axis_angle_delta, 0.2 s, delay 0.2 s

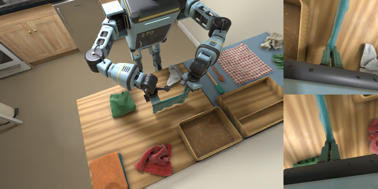R 593 -203 959, 13 12 -98, 99 -2 13, 4. L 597 8 958, 13 -15 -98, -99 -3 -13, 6. Base. Camera 888 -363 1704, -45 13 -88, 36 93 -5

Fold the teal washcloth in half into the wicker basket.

right position: 0.9 5.1 3.8; rotation: 0.00 -0.99 -0.12 7.6; gripper: 0.0
left position: 0.8 5.1 3.8; rotation: 0.00 -0.99 0.17 6.8; gripper: 0.7
base: 0.0 0.0 0.0
